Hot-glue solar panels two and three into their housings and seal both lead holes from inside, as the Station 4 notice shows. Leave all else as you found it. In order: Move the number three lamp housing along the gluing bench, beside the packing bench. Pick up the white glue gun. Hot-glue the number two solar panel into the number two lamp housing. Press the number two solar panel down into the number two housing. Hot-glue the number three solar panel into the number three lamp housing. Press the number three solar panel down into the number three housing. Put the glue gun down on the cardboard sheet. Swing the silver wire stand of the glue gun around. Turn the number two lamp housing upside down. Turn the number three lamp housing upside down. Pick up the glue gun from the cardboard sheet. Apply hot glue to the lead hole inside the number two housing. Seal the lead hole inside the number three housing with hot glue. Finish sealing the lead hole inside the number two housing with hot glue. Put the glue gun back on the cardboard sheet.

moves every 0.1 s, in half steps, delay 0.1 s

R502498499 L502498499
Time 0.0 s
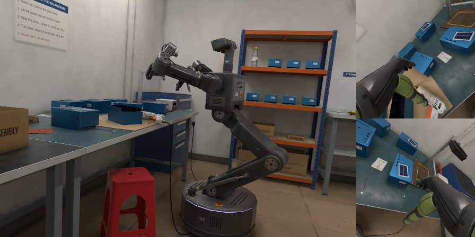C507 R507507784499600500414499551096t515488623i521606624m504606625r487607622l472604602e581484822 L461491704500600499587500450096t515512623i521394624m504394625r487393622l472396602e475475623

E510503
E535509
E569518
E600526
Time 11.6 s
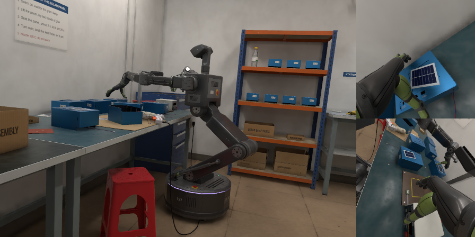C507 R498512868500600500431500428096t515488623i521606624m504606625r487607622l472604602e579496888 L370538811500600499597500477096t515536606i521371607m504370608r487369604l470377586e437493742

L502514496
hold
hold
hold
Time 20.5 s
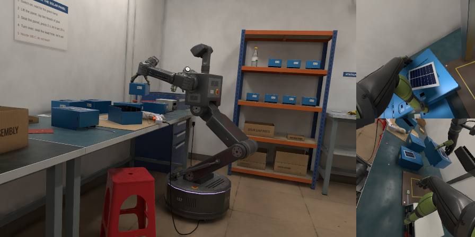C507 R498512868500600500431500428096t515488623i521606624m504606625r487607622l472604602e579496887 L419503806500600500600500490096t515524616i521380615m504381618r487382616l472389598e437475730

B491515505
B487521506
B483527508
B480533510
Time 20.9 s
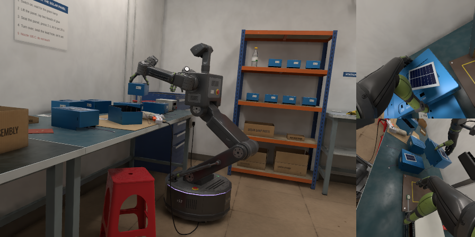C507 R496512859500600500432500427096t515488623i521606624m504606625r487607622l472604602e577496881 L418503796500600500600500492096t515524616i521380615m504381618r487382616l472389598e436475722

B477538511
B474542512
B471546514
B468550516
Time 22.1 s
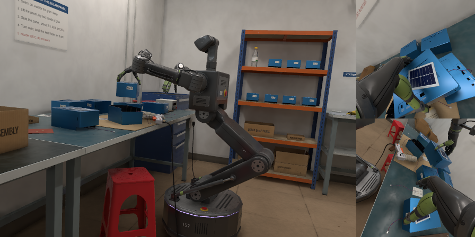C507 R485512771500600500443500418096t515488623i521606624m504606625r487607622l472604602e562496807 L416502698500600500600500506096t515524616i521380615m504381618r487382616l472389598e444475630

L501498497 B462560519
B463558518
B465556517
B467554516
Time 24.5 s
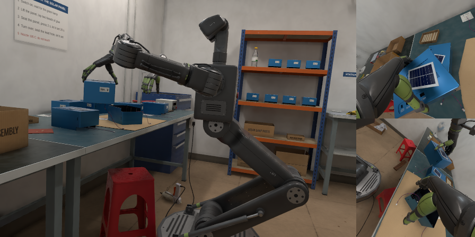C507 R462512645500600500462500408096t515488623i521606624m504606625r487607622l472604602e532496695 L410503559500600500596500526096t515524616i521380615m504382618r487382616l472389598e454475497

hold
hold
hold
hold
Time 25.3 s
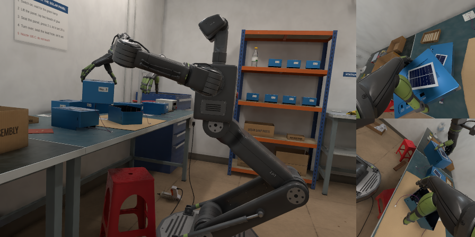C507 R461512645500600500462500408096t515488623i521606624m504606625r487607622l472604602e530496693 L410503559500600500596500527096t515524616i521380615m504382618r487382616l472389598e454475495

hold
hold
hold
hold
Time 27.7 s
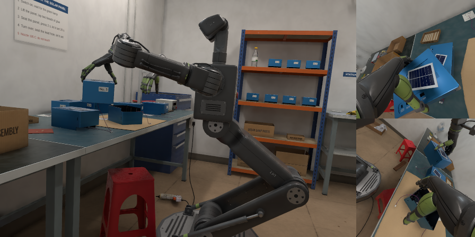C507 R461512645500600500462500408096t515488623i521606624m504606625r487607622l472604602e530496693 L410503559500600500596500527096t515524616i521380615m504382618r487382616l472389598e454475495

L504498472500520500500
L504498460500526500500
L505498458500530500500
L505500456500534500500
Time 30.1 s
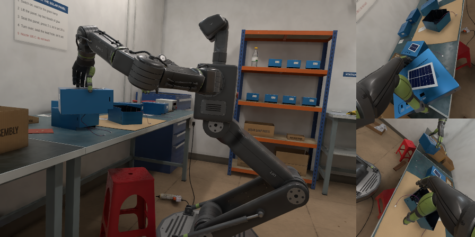C507 R461512645500600500462500408096t515488623i521606624m504606625r487607622l472604602e530496693 L414513510500600500542500409096t515524616i521380615m504382618r487382616l472389598e478492449

L499578486498528500500
R502498500 L485576487498524500500e495516505
L468566487500520500500e480516519
L448542485500512502500e464512532
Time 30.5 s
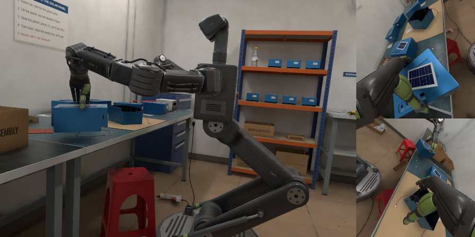C507 R461512645500600500462500408096t515488623i521606624m504606625r487607622l472604602e530496693 L412528507501600500525500403096t515524616i521380615m504382618r487382616l472389598e478497449

L435524486
L448518489
L470522492498500500500
L489524496
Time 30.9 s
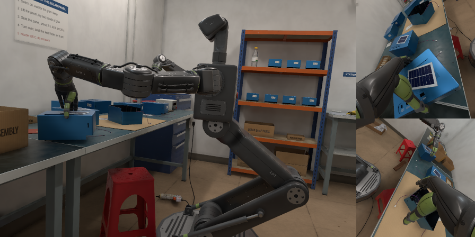C507 R461512645500600500462500408096t515488623i521606624m504606625r487607622l472604602e530496693 L399536504501600501520501402096t515524616i521380615m504382618r487382616l472389598e471500457

L500520498
L502510500
Lt496494502i501502501r501507503
hold
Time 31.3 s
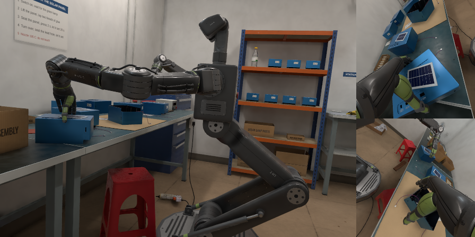C507 R462512645500600500462500408096t515488623i521606624m504606625r487607622l472604602e530496693 L398539504500600500520500402096t515524616i521380615m504381618r487382615l472389598e470501458

hold
L502498500500500500500
hold
L502498500
hold
hold
L502496500
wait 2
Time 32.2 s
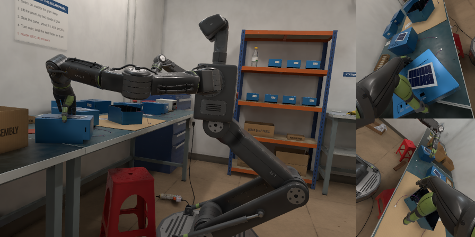C507 R461512645500600500462500408096t515488623i521606624m504606625r487607622l472604602e530496693 L398539504500600500520500402096t515524616i521380615m504381618r487382615l472389598e470501458

hold
L502498500t498496501i500502501m501504501r501505502
Lt499499500i500501500m500501500r500501501
Lt499502499i500498499m500498499r500498499l500498499
Lt497504498i500496497m500497497r500497497l500496497
Lt498507496i500493495m500493494r500492493l499492493
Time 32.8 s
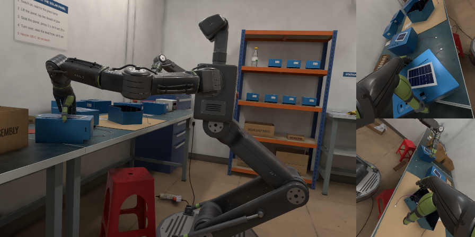C507 R461512645500600500462500408096t515488623i521606624m504606625r487607622l472604602e530496693 L398539504500600500520500402096t515525616i521378614m504379617r487380615l472388597e470501458

Lt499511489i500492493m500489489r500488489l498489489
Lt502508492i500495495m500492492r500492493l498492492
Lt502504495m500496496r500496496l499495494
Lt501501499l499497496
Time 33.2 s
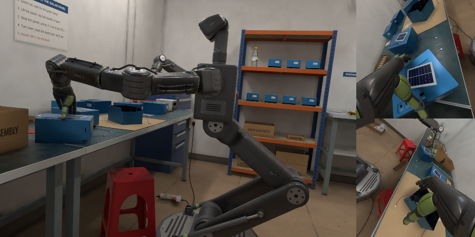C507 R461512645500600500462500408096t515488623i521606624m504606625r487607622l472604602e530496693 L398539504500600500520500402096t514536606i521371607m504370608r487369605l470378587e470501458

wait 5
L502494500
L502480500
L502460502
L507436505
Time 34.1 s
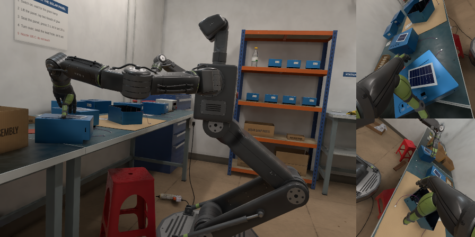C507 R461512645500600500462500408096t515488623i521606624m504606625r487607622l472604602e530496693 L398537504500600500520500402096t515536606i521370607m504369608r487369605l470377586e470501458

L518420508500496500500
L545422519500488500500
L570430530500482500500
L582438535502480500500
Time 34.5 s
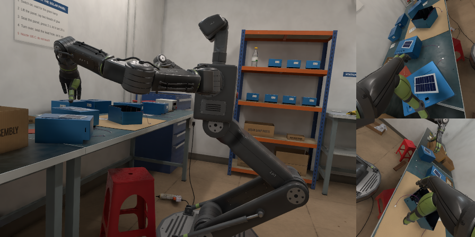C507 R461512645500600500462500408096t515488623i521606624m504606625r487607622l472604602e530496693 L405522506500600500525500403096t515536606i521370607m504370608r487369605l470377586e471496456

L577446534502482500500
L561460525502486498500e530480477
L541474518500490498500e517484486
L520486508
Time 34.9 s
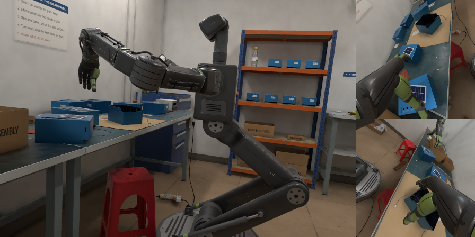C507 R461512645500600500462500408096t515488623i521606624m504606625r487607622l472604602e530496693 L419512512500600500537500407096t515536606i521370607m504370608r487369605l470377586e479493448

hold
hold
hold
hold
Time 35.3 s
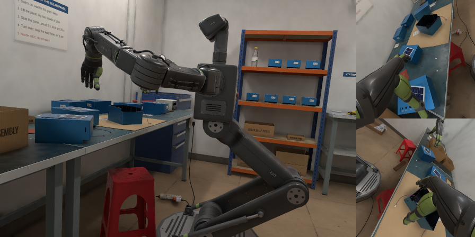C507 R461512645500600500462500408096t515488623i521606624m504606625r487607622l472604602e530496693 L420511513500600500538500408096t515536606i521370607m504370608r487369605l470377586e480492447

hold
hold
L500498502
L501498504
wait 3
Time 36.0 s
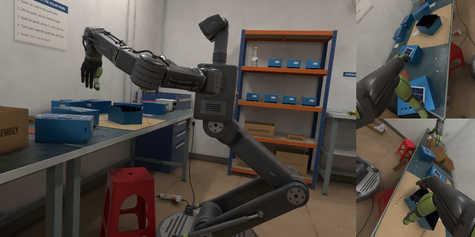C507 R461512645500600500462500408096t515488623i521606624m504606625r487607622l472604602e530496693 L420511514500600500538499408096t515536606i521370607m504370608r487369605l470377586e480492448

E497501
E481504
E454509
E420515
E389521
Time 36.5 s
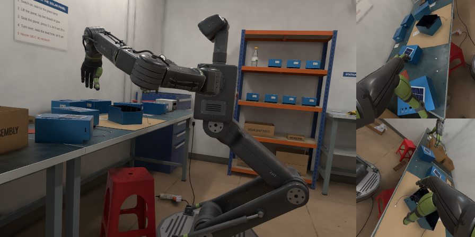C507 R461512645500600500462500408096t515488623i521606624m504606625r487607622l472604602e530496693 L420511514500600500538500408096t515536606i521370607m504370608r487369605l470377586e480492448

E366525
E352528
E348529
E354528
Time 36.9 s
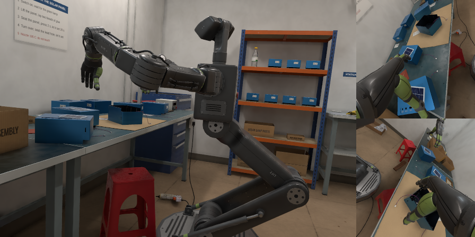C507 R461512645500600500462500408096t515488623i521606624m504606625r487607622l472604602e530496693 L420511514500600500538500408096t515536606i521370607m504370608r487369605l470377586e480492448

E372525
E400519
E434513
hold
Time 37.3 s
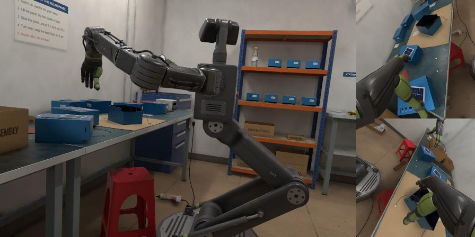C507 R461512645500600500462500408096t515488623i521606624m504606625r487607622l472604602e530496693 L420511514500600500538500408096t515536606i521370607m504370608r487369605l470377586e480492448

hold
hold
hold
hold
hold
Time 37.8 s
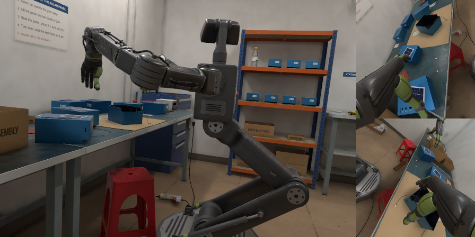C507 R461512645500600500462500408096t515488623i521606624m504606625r487607622l472604602e530496693 L420511514500600500538500408096t515536606i521370607m504370608r487369605l470377586e480492448

hold
B497498497
B491491490
B481482481
B472474471
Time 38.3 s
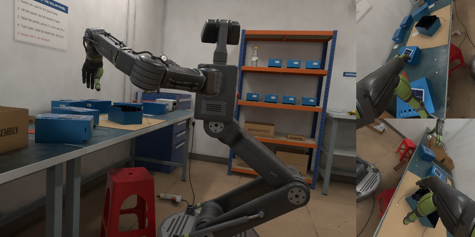C507 R465512647500600500460500408096t515488623i521606624m504606625r487607622l472604602e533496694 L421512517501600500536500407096t515536606i521370607m504370608r487369605l470377586e480492450

B463467463
B457462457
B453459454
B452458451
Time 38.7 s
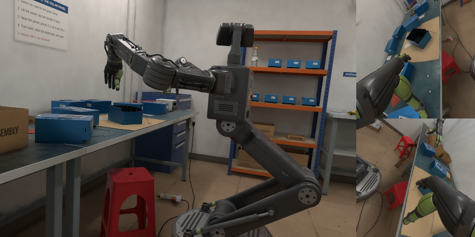C507 R496512668500600500450500413096t515488623i521606624m504606625r487607622l472604602e565496705 L438511543500600500525500403096t515536606i521370607m504370608r487369605l470377586e487492467

B452458451
B455461454
B460465459
B466470465
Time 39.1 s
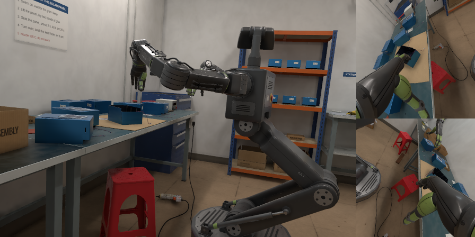C507 R535512687500600500438500421096t515488623i521606624m504606625r487607622l472604602e609496714 L460511572500600499512499401096t515536606i521370607m504370608r487369605l470377586e498492489

B474477474
B483484483
B493493492
hold
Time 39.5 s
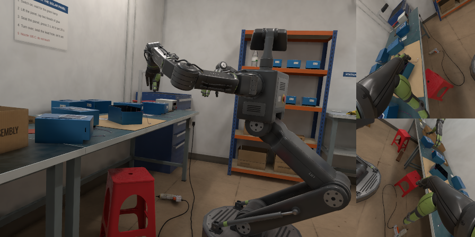C507 R556512694499600500433499426096t515488623i521606624m504606625r487607622l472604602e635496716 L473510584500600499505499400096t515536606i521370607m504369608r487369605l470377586e506492501

hold
L498500499
hold
hold
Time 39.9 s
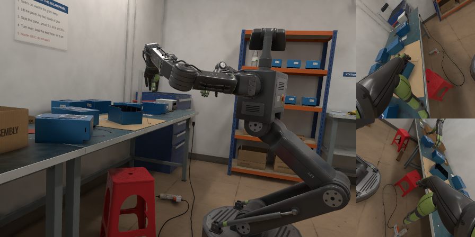C507 R555512694500600500433500426096t515488623i521606624m504606625r487607622l472604602e636496716 L472511584500600500505499400096t515536606i521370607m504370608r487369605l470377586e506492502

hold
hold
hold
Li500501501
Lt500496504i500505506m500503503r500501501
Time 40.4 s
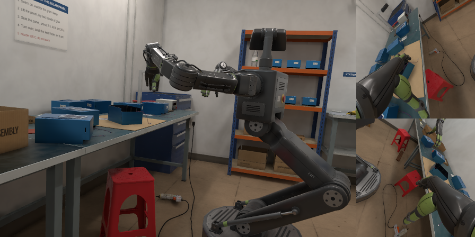C507 R555512694500600500433500426096t515488623i521606624m504606625r487607622l472604602e636496716 L472511584500600500505500400096t515536606i521370607m504370608r487369605l470377586e506492502

Lt501489511i500513512m500510509r500507506l500501501
Lt500482514i500520515m500516513r500515512l501507508
Lt499481512i500519512m500517513r500518513l501511511
Lt501486507r500512509l501512511
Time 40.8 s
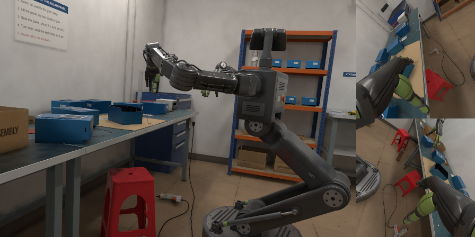C507 R555512694500600500433500426096t515488623i521606624m504606625r487607622l472604602e636496716 L472511584500600500505500400096t515523618i521385620m504381618r487379613l471382591e506492502

Lt500492503m500510505r500509505
Lr500507503l501507505
Ll501505503
L504502491500496500500t500490501i500515501m500512500r500514502l501511506
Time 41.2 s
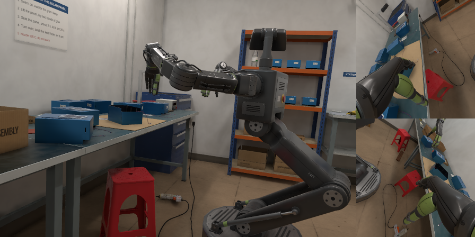C507 R555512694500600500433500426096t515488623i521606624m504606625r487607622l472604602e636496716 L472511584500600500505500400096t515512623i521394624m504393625r487391620l472393601e506492502

L505514474500486500500m500512500r500514501l500510505
L507528452500476500500t500491501i500507500m500512500r500512500
L511542430500464500500t500494500i500502500m500505500r500504500l500505502
L514550417502458499500t500495501i500503501m500501500r500502500l500503502
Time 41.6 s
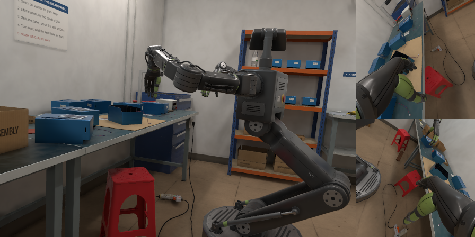C507 R555512694500600500433500426096t515488623i521606624m504606625r487607622l472604602e636496716 L473515577500600499517499402081t515502624i521406625m504406625r488406622l472404606e510493496

L513552413502454501500t500488501i500508501m500501500
L513554413500454500500t500499500i500501500l501503501
L514554417500456500500l501501500
L514556419500456500500m500501500
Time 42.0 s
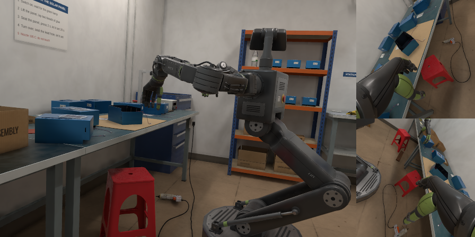C507 R555512694500600500433500426096t515488623i521606624m504606625r487607622l472604602e636496716 L476527559500600500549500413070t515495625i521411626m504407625r488407622l472408608e527493479

L518562424498454501500i500498500l500499500
L522566429498454501500l500501501e570488470
L523570435498456499500l500501500
L525574441498456499500l500499500
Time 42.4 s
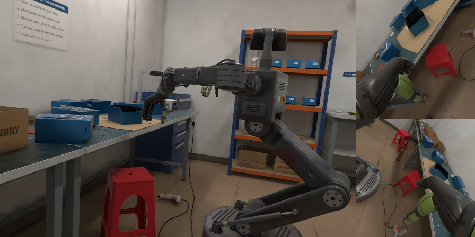C507 R555512694500600500433500426096t515488623i521606624m504606625r487607622l472604602e636496716 L479541543500600499576500435075t515498624i521408626m504408625r488407622l473407608e544490470

L529580448496454499500
L531582454496454499500l500499500
L533586455494456500500e513508496
L534588457494454500500
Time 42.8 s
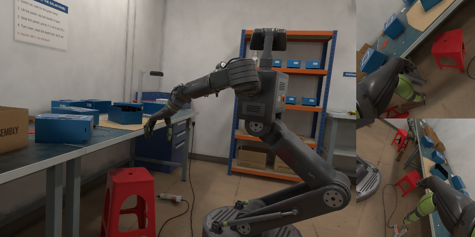C507 R555512694500600500433500426096t515488623i521606624m504606625r487607622l472604602e636496716 L486559532501600497593498464075t515498624i521408626m504408625r488407622l473406607e553487467

L532586458494454500500
L532586458496454499500
L531586456494454500500
L532588458494454500500
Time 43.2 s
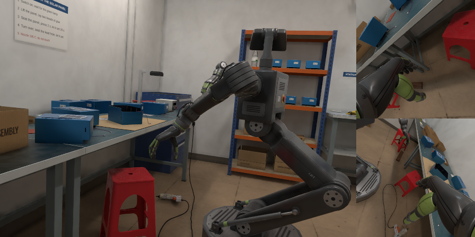C507 R555512694500600500433500426096t515488623i521606624m504606625r487607622l472604602e636496716 L493578522503600493600497497075t515498624i521408626m504408625r488407622l473407608e551490467

L532590458494454500500
L534594457494456500500e416520534
L537600461493456498500
L542606465493458496500e411548559
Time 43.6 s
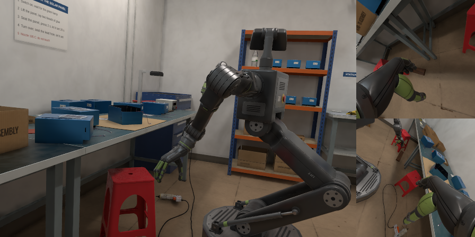C507 R555512694500600500433500426096t515488623i521606624m504606625r487607622l472604602e636496716 L500598513505599490595498530075t515498624i521408626m504408625r488407622l473407608e539494472

L542606472491462496500e424570561
L543606477491466496500e444584558
L545608483491470496500
L544608486491474496500
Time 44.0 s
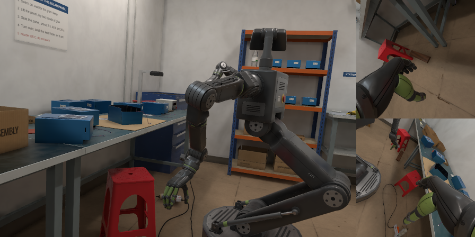C507 R555512694500600500433500426096t515488623i521606624m504606625r487607622l472604602e636496716 L509621507511598486584498554075t515498624i521408626m504408625r488407622l473407608e522508484

L546608485491474496500e491596555
L546606485490474494500
L544604486490474494500
L537590490491478496500
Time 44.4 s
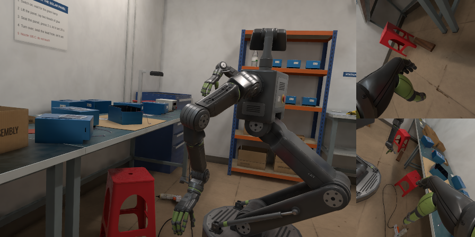C507 R555512694500600500433500426096t515488623i521606624m504606625r487607622l472604602e636496716 L519645503517597482572500569075t515498624i521408626m504408625r488407622l473407608e519528497

L529568492493484498500
L517542495496490499500
L506518498
hold
